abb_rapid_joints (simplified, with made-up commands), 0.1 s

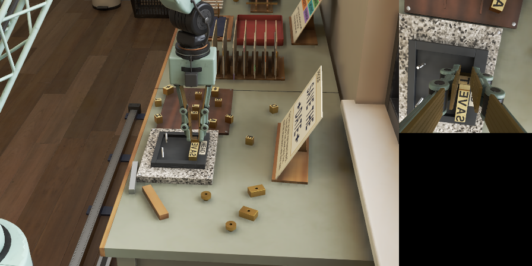R joints 35 34 114 0 32 -39, 596 -394 58, 0 0 -100, 7 -100 0, 20. Torso joints 54. Base. Camera -830 -664 923, 84 15 -51, 17 -99 -2
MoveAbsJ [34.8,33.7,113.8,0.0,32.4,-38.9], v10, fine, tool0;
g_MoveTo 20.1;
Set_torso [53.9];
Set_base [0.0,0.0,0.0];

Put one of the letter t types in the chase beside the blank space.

MoveAbsJ [35.1,33.9,113.9,0.0,32.1,-39.3], v30, fine, tool0;
g_MoveTo 12.3;
Set_base [0.0,0.1,0.0];
